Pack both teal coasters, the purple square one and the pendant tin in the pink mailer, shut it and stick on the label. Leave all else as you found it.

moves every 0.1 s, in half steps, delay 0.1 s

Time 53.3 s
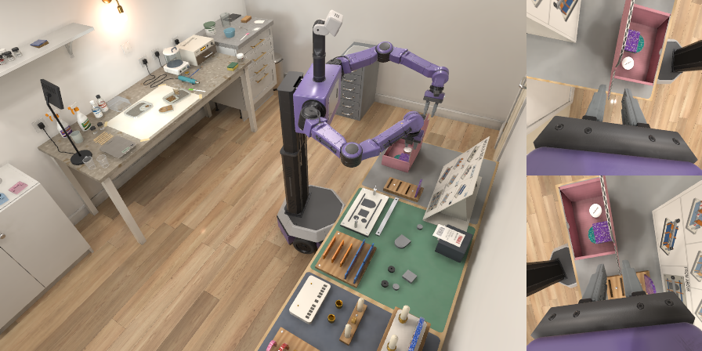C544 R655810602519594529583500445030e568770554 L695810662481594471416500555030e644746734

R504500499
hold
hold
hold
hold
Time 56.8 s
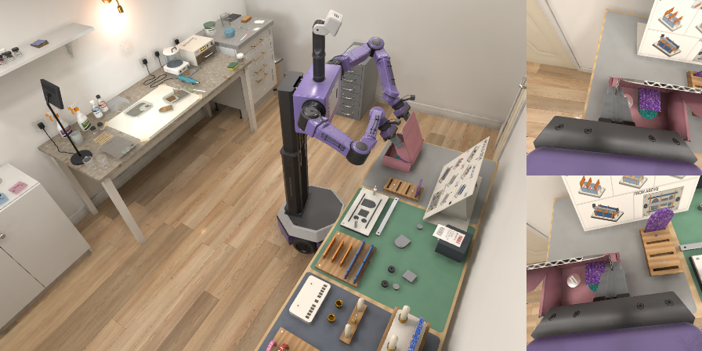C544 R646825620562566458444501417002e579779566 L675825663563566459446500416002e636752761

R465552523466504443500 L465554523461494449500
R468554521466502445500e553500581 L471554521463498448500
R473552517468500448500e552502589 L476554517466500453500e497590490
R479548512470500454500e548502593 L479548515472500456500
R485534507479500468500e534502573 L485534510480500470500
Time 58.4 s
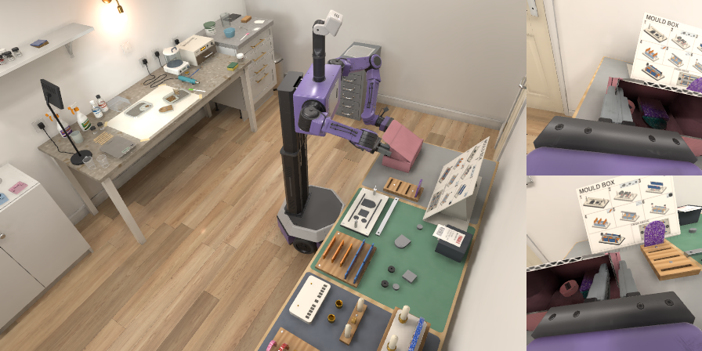C544 R639838625582517445444503417020e592779587 L668838668583517447446497416002e635775760

R444484548505500506492e529454561
R428476577512500518500e534442576
R429470589517500530496e528440565
R443460588524500542500e513456525
R459452580531498550500e498484481
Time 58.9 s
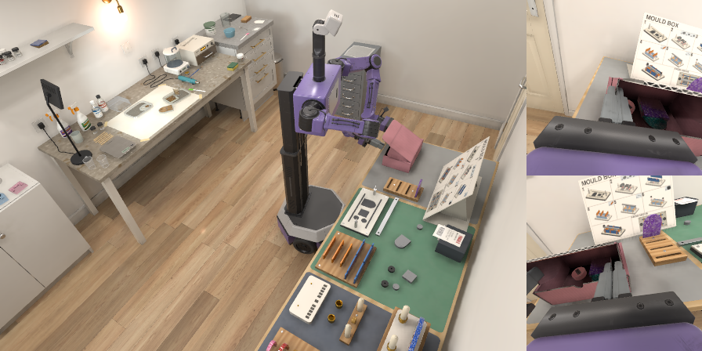C544 R627833638579532447444502417005e597769598 L668838668583517446446497416002e635775760

R485440567536498556500
R503434554539498561495
R524430542542498564500
R538434534543496565500
R557446526542496564500
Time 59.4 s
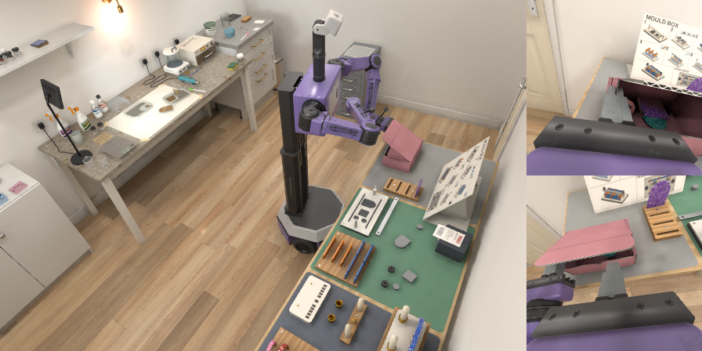C544 R627820650556574463444500417000e592774587 L668838668583517446446497416002e635775760

R566464518538496559500
R559492509528498544500
R541516503519498526500
R517536502
R501544504
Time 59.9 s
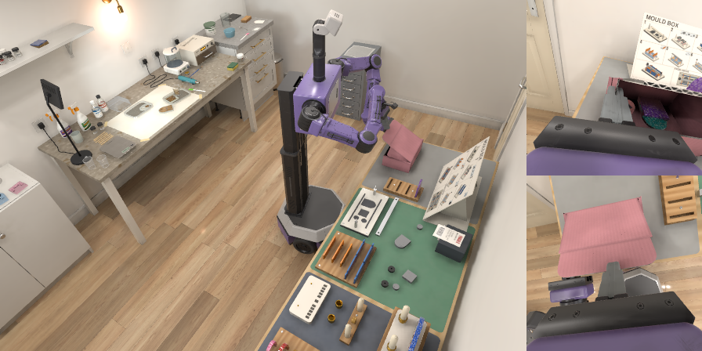C544 R637818652531593479445500416000e590781586 L668838668583517446446497416002e635775760

R494534505
hold
hold
hold
hold
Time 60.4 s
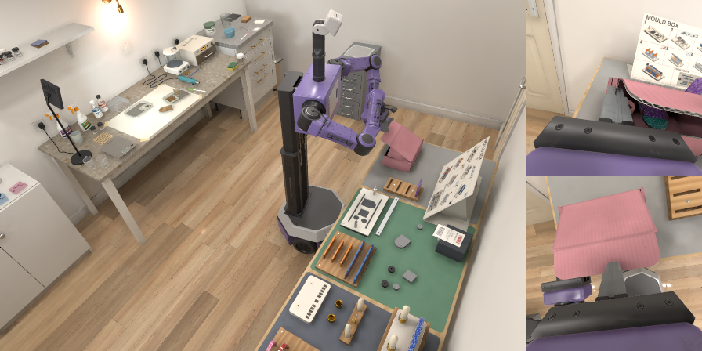C544 R636822653531593480445500416000e589785586 L668838668583516447446497416002e635775760

L500500500501500502518
hold
hold
hold
L492496512500500503500
L475488536502502506500
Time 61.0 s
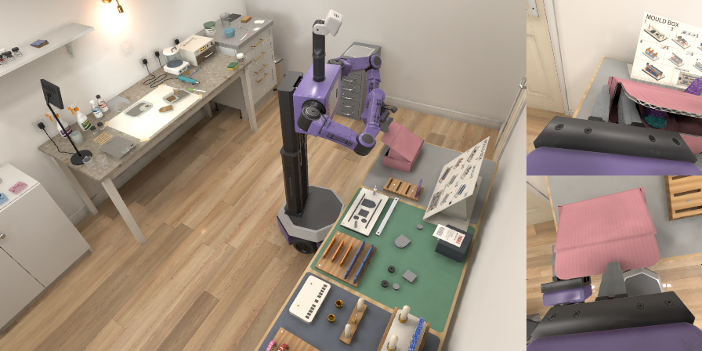C544 R636823653531593480445500416000e589785586 L667838668583517447446497416020e635775760

L481476559506506511509
L512466575512512518500
L550466565517518527515
L572470534522526539500
L572476490525532549520
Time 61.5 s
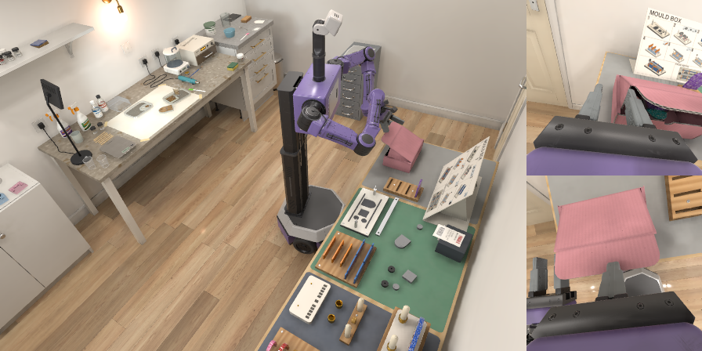C544 R636823653532593480445500416000e589785586 L669833680577530443441497419044e623764779

L563478451524536555500e529406469
L555482429526538557516e572364405
L549484421527536555500e586328347
L545484419530534553511
L536486414529530551500
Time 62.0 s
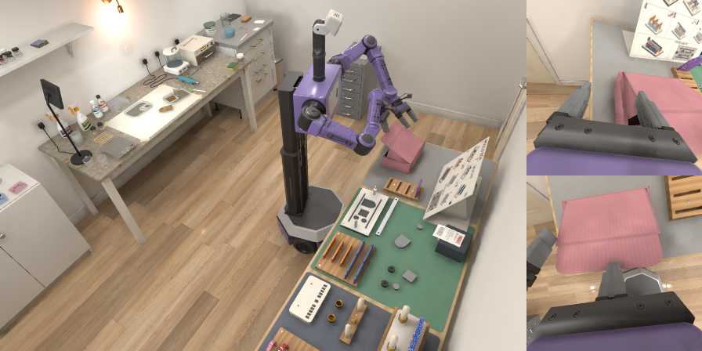C544 R637823653532593480445500416000e589785586 L681830670543564436426485435090e633739761

L525490407528530550503
L508496393526530548500
L488504381527530545500
L469514370525530544500
L456520368524530542500
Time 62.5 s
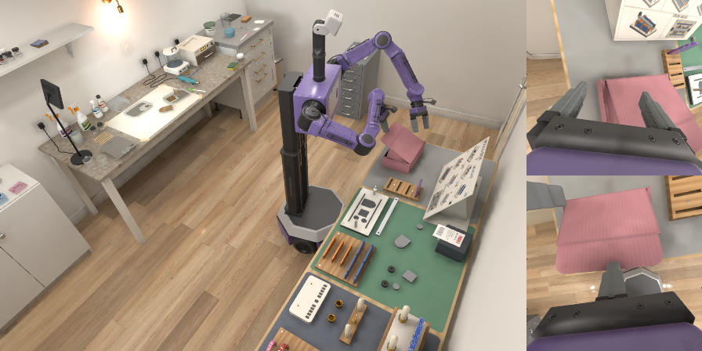C544 R637823653532593480445500416000e589785587 L685829650505583445421470447093e635724712

L450528370523528541500
L450534378520524538500
L454550403514518527500
L460568435508510516500
L465566469
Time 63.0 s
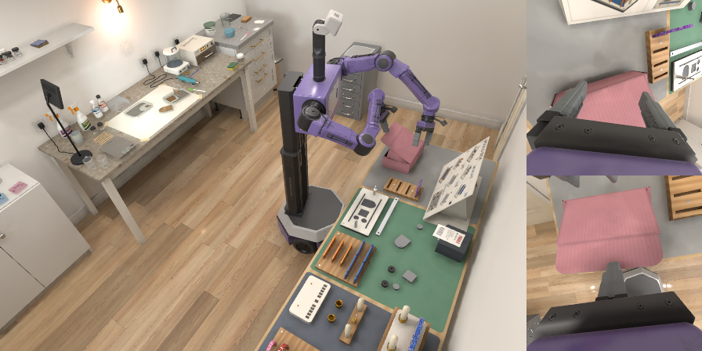C544 R636823652532593480445500416000e589785586 L676836625475588460422457455093e634743690

L465548498
L472524510500500500500
hold
hold
hold
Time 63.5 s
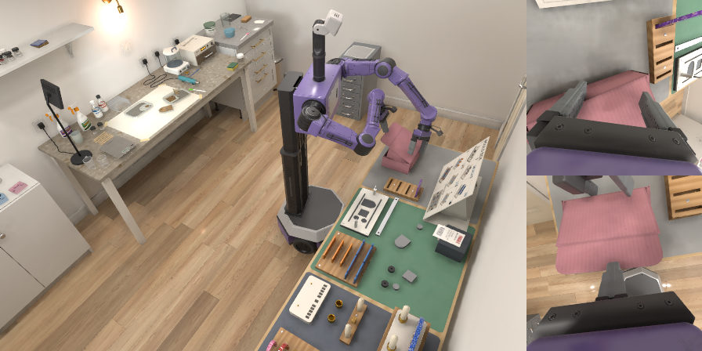C544 R636823653531593480445500416000e589785586 L671843624473588460421456456094e634744689

hold
R507524496494500492500
R509544495489500483500
R515562493484500474500
R524568485480500470500
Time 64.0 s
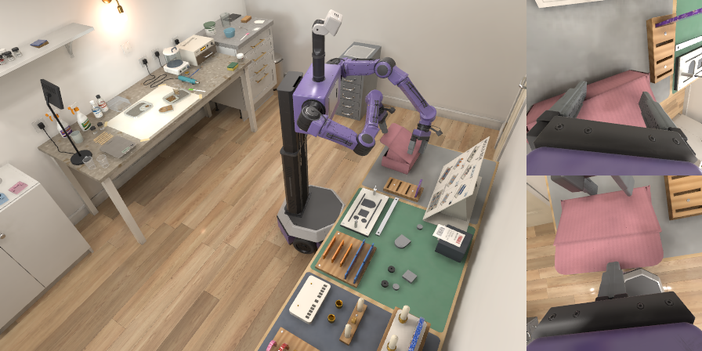C544 R635826653535591477446500416000e589786587 L671843624474588460421457457094e634744689

R536568478479500468500
R537562475482500471500
R542550473488500479500e486530501 L494504502499498498500
R546540470493500488500 L493504504494498492500
R537528475 L494506502489500483500
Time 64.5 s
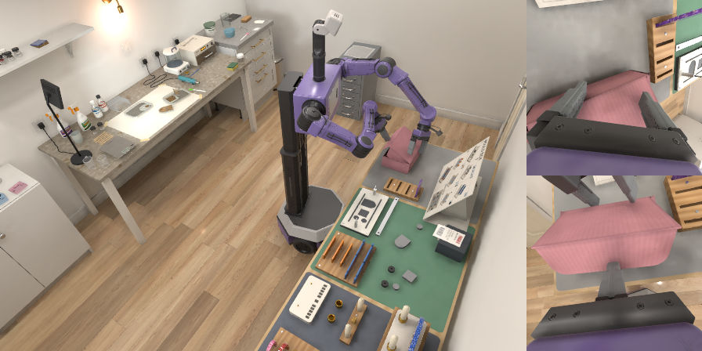C544 R641838649550580467445500416000e587790588 L671843624475588460421457457094e634744689

R524518485 L495506504485500479500
R508510494 L497506503481500474500
R502506499 L500506503482500471500
R497504503 L500508503483500473500
R495502504 L501508502485500476500
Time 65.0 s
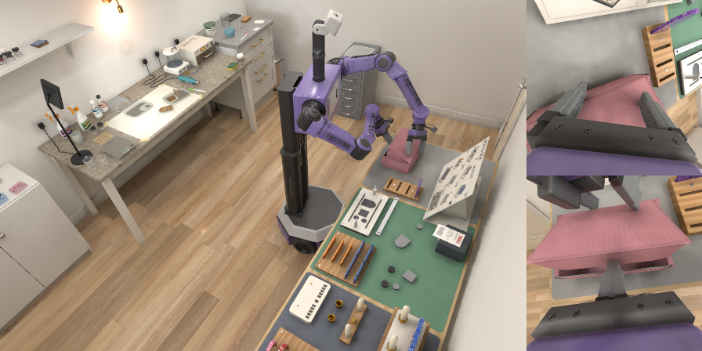C544 R644841647551579466445500416000e586793588 L670843624489586449415466461094e635738694

R497502503
hold
hold
R503500497
hold
hold
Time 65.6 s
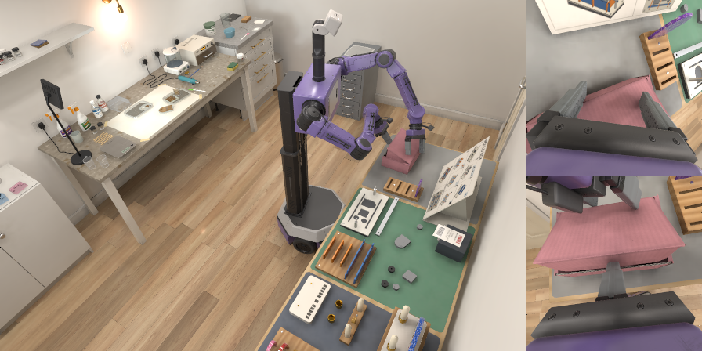C544 R643841648551579466445500416000e586793588 L671843624496583444412470462094e637736699

R497464503 L509482498
R493430504500498500500 L519454495
R501414492504494505500 L531422506502502496500
R514428473507486512500 L534404529502502496491
R529454453512480521500 L528406565502504493500
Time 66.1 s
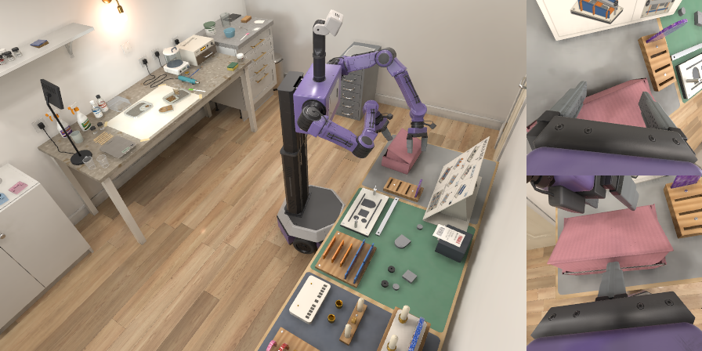C544 R643832648551580468447500415000e588787585 L674836624496583445412471463093e634730699

R538480443513476525500 L524418596504506492487
R535518451511480522500 L519436618507510486500
R526552468508486516500 L516450634509512485486
R510574490e473550502 L513460639510514481500
R500580503 L511462643510516481487
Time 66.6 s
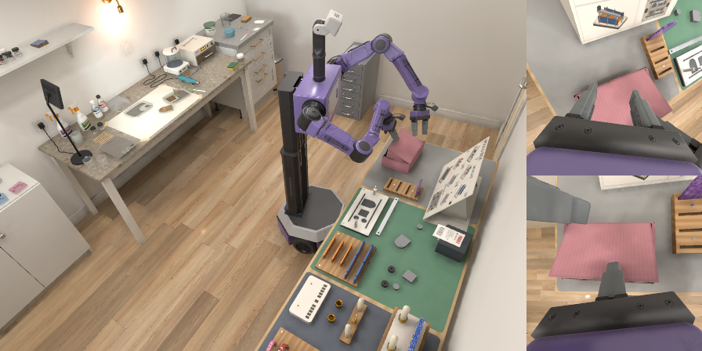C544 R649832639542589481458500409000e582791578 L678821644500585448408480466057e630716714

R494572508 L510462645510516481500
R497554505 L511462643510516481486
R498536504 L512466640510516481500
R500520503 L510468629509514482500
L506478596507512486500
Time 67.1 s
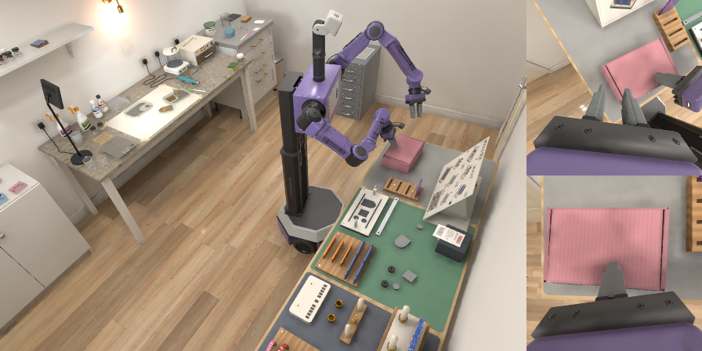C544 R649843640541589481459500409000e579797580 L680814670507588453403494475030e625708727

L504486559
hold
hold
hold
R500502500
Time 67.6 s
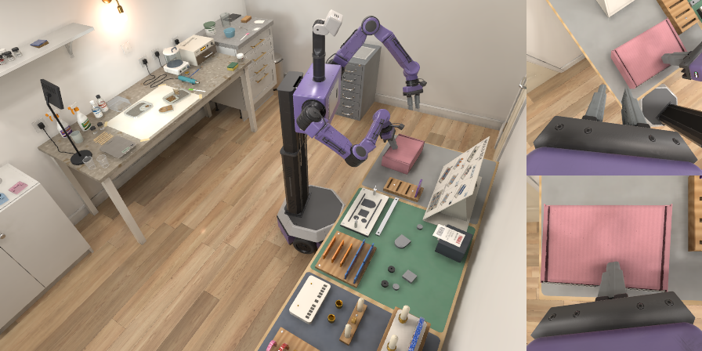C544 R648844640541589481459500409000e579798580 L681811683509589455402500480030e621705735

hold
hold
R499462493498498501500 L496522480503522500500
R498428478496496501510 L491542458503546500497
R496418441486488501508 L488562438504568499500
R490444402477480503500 L488566432502574499500
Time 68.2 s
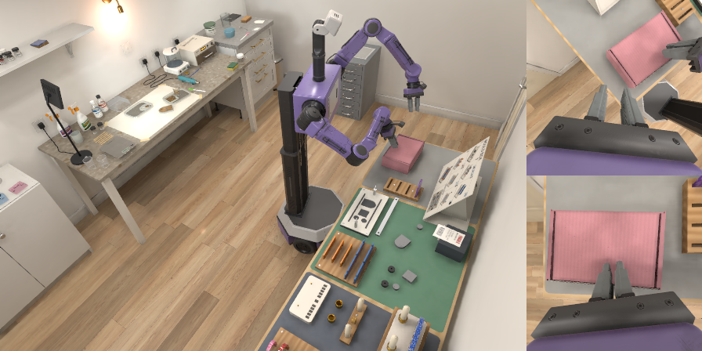C544 R648836637542589480461498408006e581793577 L680816678501590456400500499027e626710732

R485472371468472505506e462454415 L486568432502574499500
R480486356464470506512e448458411 L485566435502574499500
R481490350462468508500e438462414 L484564436502572499500
R482492349461468506504 L486560442502568499500
R484492348462468508500 L491544458502550499500
